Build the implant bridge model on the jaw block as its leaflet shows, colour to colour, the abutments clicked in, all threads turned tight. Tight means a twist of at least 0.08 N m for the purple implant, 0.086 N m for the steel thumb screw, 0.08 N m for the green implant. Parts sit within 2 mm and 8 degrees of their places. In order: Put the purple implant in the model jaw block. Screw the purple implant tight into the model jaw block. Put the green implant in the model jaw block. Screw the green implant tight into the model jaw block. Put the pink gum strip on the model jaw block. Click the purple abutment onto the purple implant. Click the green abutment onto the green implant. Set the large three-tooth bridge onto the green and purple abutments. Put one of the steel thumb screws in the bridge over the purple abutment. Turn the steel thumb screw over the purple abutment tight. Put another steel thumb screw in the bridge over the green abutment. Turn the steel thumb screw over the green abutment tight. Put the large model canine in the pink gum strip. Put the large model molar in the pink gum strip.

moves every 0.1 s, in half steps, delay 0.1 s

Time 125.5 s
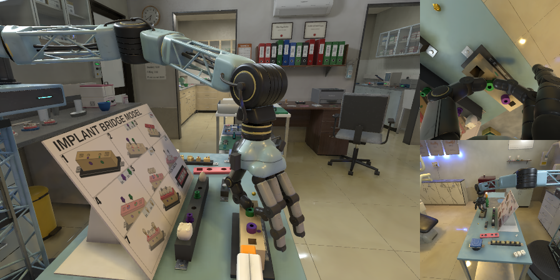C517 R524577360500600500560500420011t500481657i530596676m500516660r470595676e444477439

Ri500501500m500501500
Rt500499500
Rt500499500m500500499
Rt500497500m500501499
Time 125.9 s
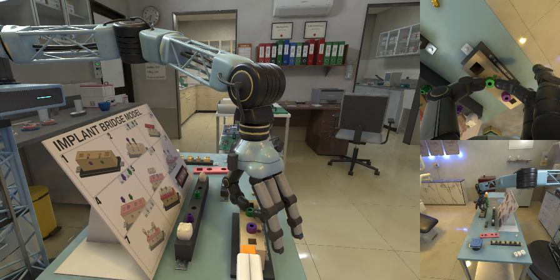C517 R522577359500600500560500420016t500480657i530597676m500519661r470596676e444477439

Rt500493501i500509495m500506499r500510495
Rt500492501i500517490m500506499r500517490
Rt500495501i500520487m500504500r500520487
R500496500t500499500i500515489m500501500r500515490
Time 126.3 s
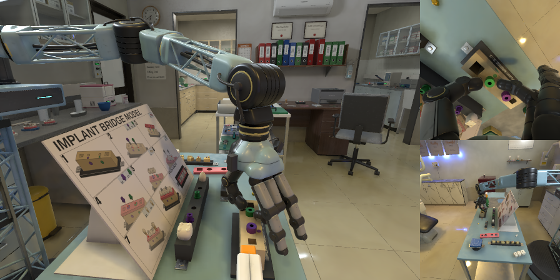C517 R522577359500600500560500420028t500473657i530609669m500524660r470608669e444477439

R500482500t500501500i500511491r500512491
R500464500i500507494r500507494
R500454500
R500454500i500502498r500502498e497478505
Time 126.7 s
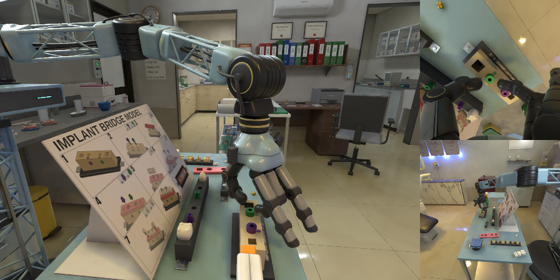C517 R522572359500600500560500420028t500473657i530623658m500524660r470622659e444475439

R499472498r500505496
hold
Ri500501500r500502498
R500500500
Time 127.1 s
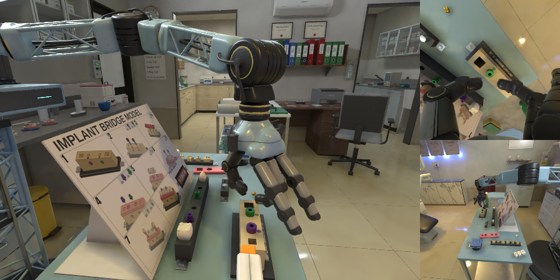C517 R522567359500600500560500420028t500474657i530624657m500524660r470625657e443472440

Rt500500501m500500501
Rt500493508i500495504m500506506r500495504
Rt500473519i500485512m500528518r500485512
Rt500449520i500477516m500551519r500475517
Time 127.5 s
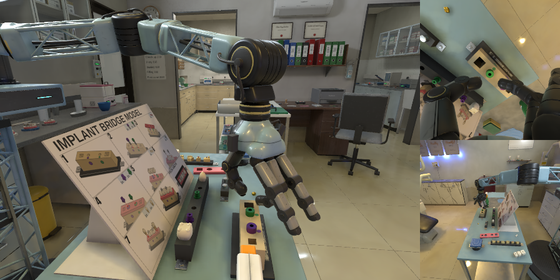C517 R522567359500600500560500420036t500469663i530622660m500529665r470622660e444472440

Rt500448510i500474515m500555509r500472516
Rt500464501i500480511
Rt500481497i500488505m500517497
Rt500489497
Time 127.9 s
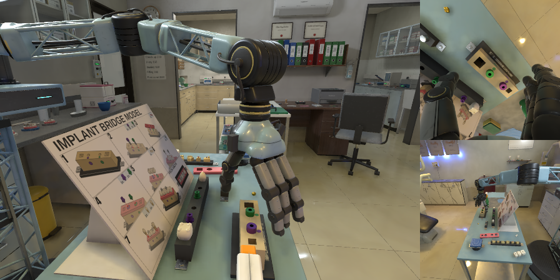C517 R522567359500600500560500420149t500415678i530594677m500587679r470593677e444472440

hold
R500498503t500499499i500498500m500498500r500497501
R496486517500502497500t500505499i500495500m500494500r500494500
R492476536499504493500t500508500i500492500m500492500r500491500
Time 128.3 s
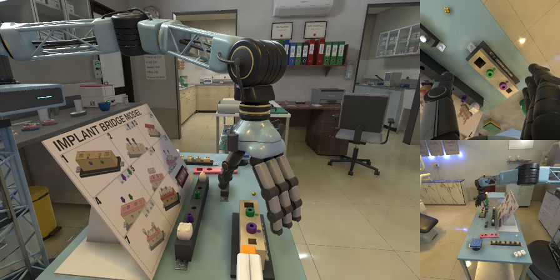C517 R522567359500600500560500420152t500409676i530589678m500589678r470590678e443472440

R485474563496510483500t500510500i500491500m500491500r500490500e473466592
R481484585495516473500t500510500i500490500m500490500r500490500e458462623
R475490597497520466500t500508500i500490500m500490500r500490500e444458635
R474496602500524463500t500506500i500490500m500490500r500490500e434460633
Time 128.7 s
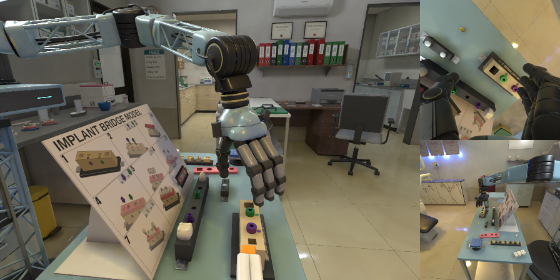C517 R519562374516599497552489415132t500421677i530576678m500576679r470576678e438464458

R474500604502526469500t500506500i500490500m500490500r500490500e436464613
R473506610509526479500t500506499i500489500m500489500r500489500e439470595
R474508614514526488500t500507499i500489500m500489500r500489500e444478579
R476512613515524495500t500508500i500489500m500489500r500489500e448484568
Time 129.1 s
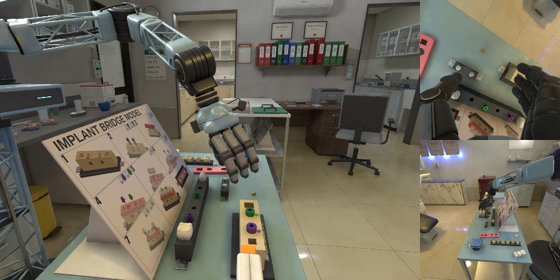C517 R514562397535594496531484406111t500429676i530563678m500563679r470563678e424456482

R477514615515522505500t500509500i500489500m500489500r500489500e453490559
R480518612515522514500t500509500i500489500m500489500r500489500e461496547
R482522608511520525500t500510500i500489500m500489500r500489500e473510536
R484524604506520534500t500510500i500489500m500489500r500489500e485524526
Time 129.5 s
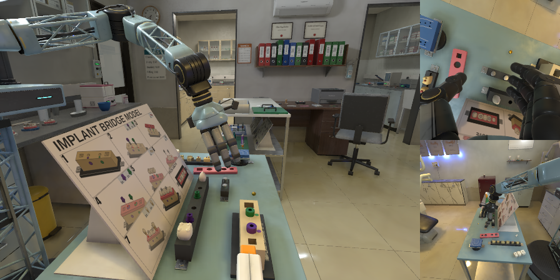C517 R509566421530595500514495401089t500438676i530550678m500550678r470549678e414454496

R485530597501518538500t500510500i500495500m500495500r500495500e494536518
R486540588500518537500t500510500i500495500m500495500r500495500e502552514
R489544567499514527500t500510500i500495500m500495500r500496500
R494544542500508516500t500511500i500496500
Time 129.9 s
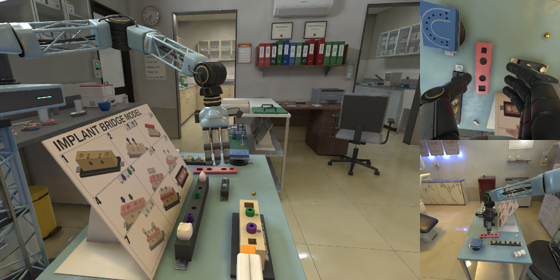C517 R505573442505600498501498400069t500449676i530541678m500541679r470541678e411461501

R497530518501502507500t500502499m500498499
Rt500508498i500495499m500495499r500494499
R500502500t500503500i500499500m500500499r500499500
Rt500502500i500499500m500499500r500499500
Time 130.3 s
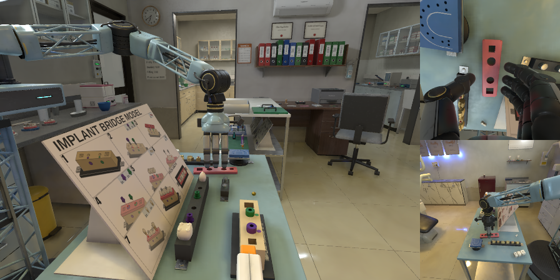C517 R505578445500600498499498400056t500457675i530536678m500536678r470536678e412466501

Rt500502500i500502500m500502500r500502500
R499508496
R499524493
R499536493500498500500t500501500e506524498
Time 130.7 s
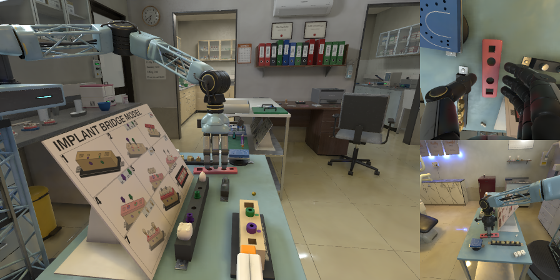C517 R505580445500600498499498400055t500459675i530538678m500538678r470538678e412466501

R499536496e506524498
R499524498e503518500
Re498506501
hold
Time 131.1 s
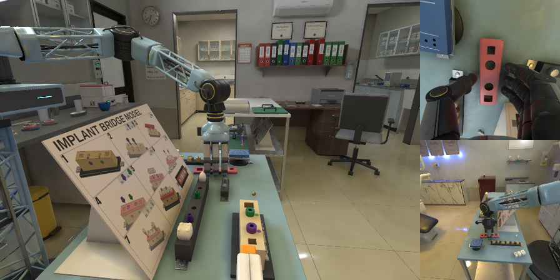C517 R505586444500600498500498400055t500460675i530538678m500538678r470538678e414471501

hold
hold
R500502500t500503500i500496500m500497500r500496500
Rt500504500i500495500m500496500r500495500
Rt500504500i500495500m500496500r500495500
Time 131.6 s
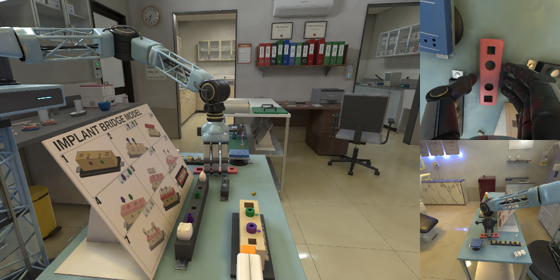C517 R505586444500600499500499400053t500461675i530536678m500537678r470536678e414471501

Rt500504500i500495500m500496500r500495500
Rt500504500i500495500m500496500r500495500
Rt500504500i500495500m500496500r500495500
Rt500499500i500499500m500496500r500499500
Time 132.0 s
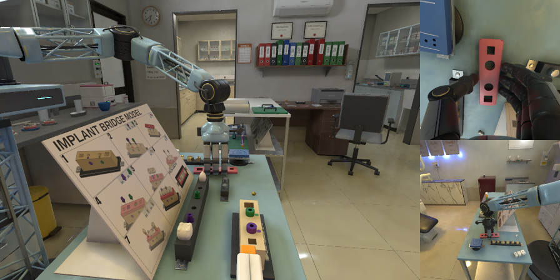C517 R505586444500600499500499400045t500464676i530531678m500532678r470531678e414471501

Ri500501500m500496500r500501500
Rt500501500i500499500m500501500r500499500
Rt500506499i500496499m500499500r500497499
R500498500t500512498i500494499m500496499r500494499
R500480497t500515496i500493498m500494498r500492498
R501456492500504497500i500493498
R504434470501516489500t500513497i500492498m500493499r500492498e491456502
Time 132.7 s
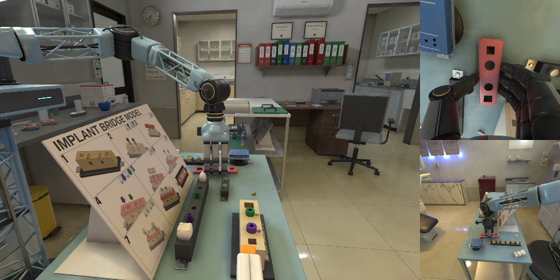C517 R505585444500600499500499400041t500465676i530530678m500530678r470529678e413470501

R507426444504532480500e490446498
R510434420508544469500e497446490
R513444405511548464500e500448484
R512454397513552466500e511454472
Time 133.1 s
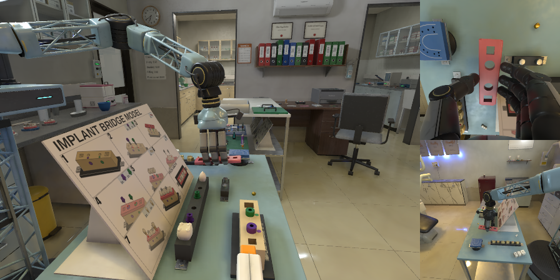C517 R507571433514599500479503402041t500465676i530529678m500529678r470529678e412459500

R514464390514554470500e521468463
R518472389513558481500e532484454
R520476388515560493500e541488441
R520480388516562497500e545496435
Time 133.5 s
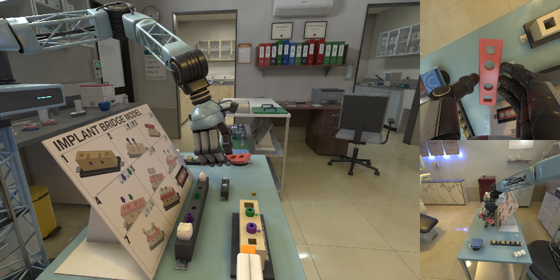C517 R510562411534594499444520419041t500465676i530529678m500529678r470529678e417452492

R520484388517562498500e546502431
R520488394515560505500e548512427
R521492398515558514500e552524419
R522498402514554522500e556532405
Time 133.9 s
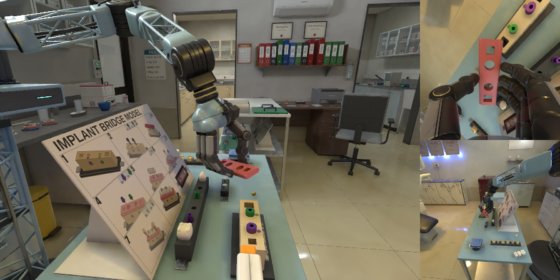C517 R515559387533594496415527456041t500465676i530529678m500529678r470529678e427452476

R523502404513550531500e558544390
R521508405512546532500e558554377
R520518407509542529500e549558373
R516526420508534522500e537552384
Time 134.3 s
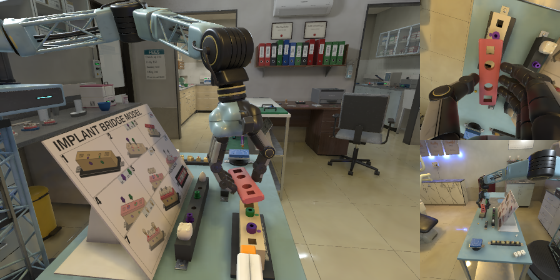C517 R519560366510599496401510494041t500465676i530529678m500529678r470529678e439461454

R510532447505522512500e525542418
R505530472503510503500e512528458
R502514493500502500500
R500502500
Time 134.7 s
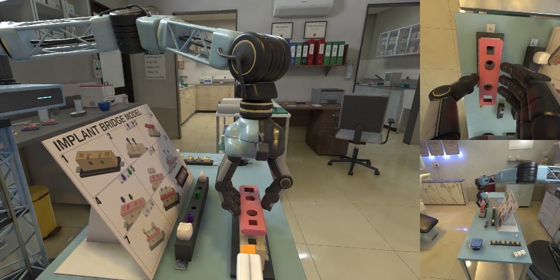C517 R521566354498600500401498512041t500465676i530529678m500529678r470529678e444471436

hold
hold
R500500500502500499500
R500504500
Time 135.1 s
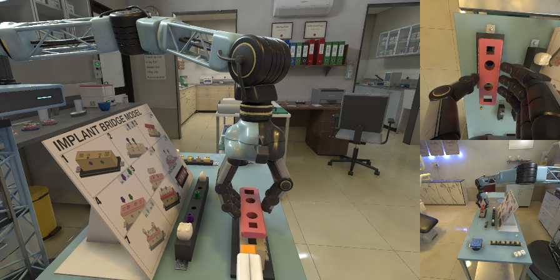C517 R521566354498600500401498512041t500465676i530529678m500529678r470529678e444471436

R500508497
R500510497501500502500
R499510498
R499508498
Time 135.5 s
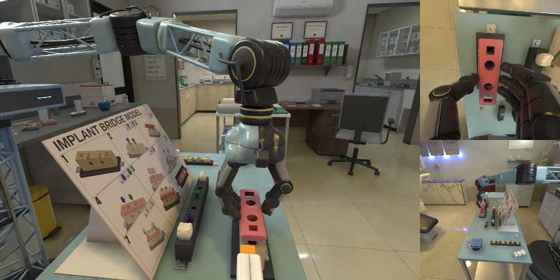C517 R521568354498600501401498512041t500465676i530529678m500529678r470529678e444472434

R499508498
R500508500
R500510500
R500510500
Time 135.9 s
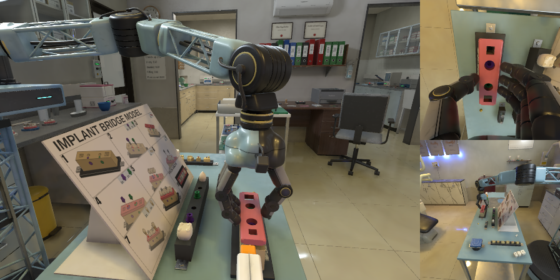C517 R521570353498600501401498512041t500465676i530529678m500529678r470529678e445473434

R499510498
R499508498
R500508500
hold
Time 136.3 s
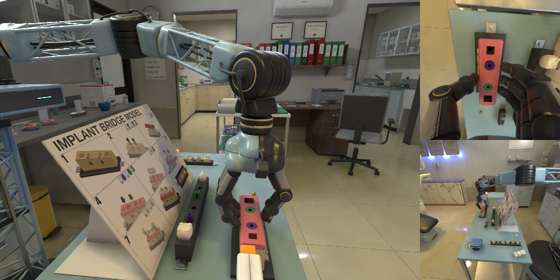C517 R521572353498600501401498512041t500465676i530529678m500529678r470529678e445474434

hold
R498502501t500511497i500494499m500494498r500494499
R498500501t500505499i500497499m500498499r500497499
Rt500499500i500501500m500501500r500501500
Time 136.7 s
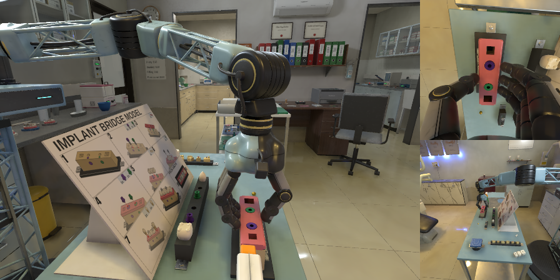C517 R521572353498600501401498512041t500465676i530529678m500529678r470529678e445474434

R500500500
Rt500499500i500501500m500501500r500501500
Rt500499500i500501500m500501500r500501500
Rt500498500i500502500m500502500r500502500
Rt500494500i500507500m500507500r500507500
Rt500493500i500508500m500508500r500508500
Rt500495500
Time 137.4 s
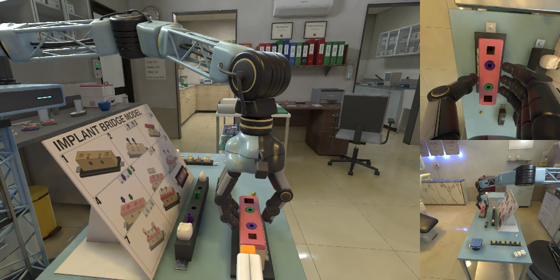C517 R521572353498600501401498512049t500461676i530533678m500533678r470533678e445474434

Rt500499500
R500490500
R500476500
R500476500e500494503
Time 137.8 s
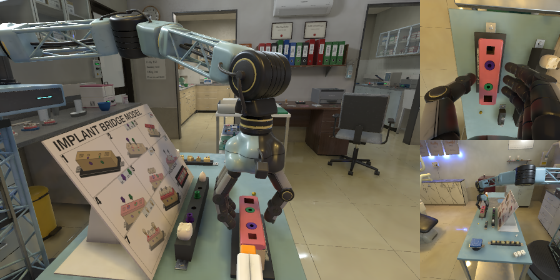C517 R521572353498600501401498512058t500458676i530539678m500539678r470539678e445473434

R500488500
hold
hold
hold
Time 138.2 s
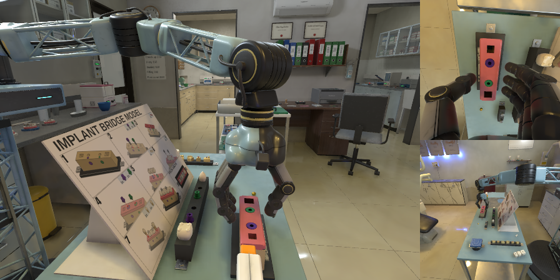C517 R521569354498600501401498512058t500458676i530539678m500539678r470539678e444472434

Rt500496502i500508501m500504501r500508501
Rt500486505i500529503m500518504r500529503
Rt500468504i500555496m500531503r500556496
Rt500458500i500565484m500541499r500565484
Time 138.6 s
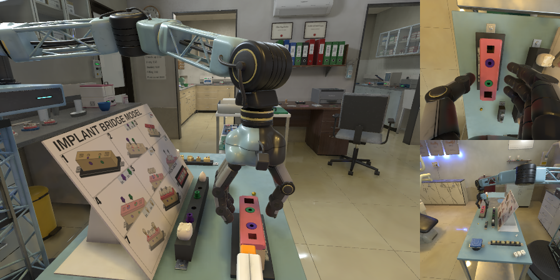C517 R521569353498600501401498512070t500453678i530550680m500546680r470550680e444472434

Rt500465496m500531497
Ri500524487m500520496r500524486
Rt500490497i500514489m500508498r500514489
Rt500495498i500510492r500511492
